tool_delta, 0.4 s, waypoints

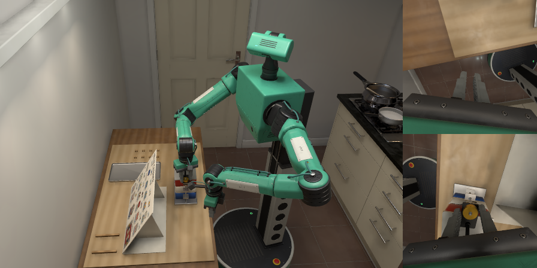R -53 1124 1215, 0 100 0, -91 0 -42, 35. L 69 1067 947, 0 100 0, 31 0 95, 14. Base. Camera 1308, 1 57 82, 100 -2 0

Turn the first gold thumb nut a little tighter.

R505502468500500452500 L500500500 B500500500
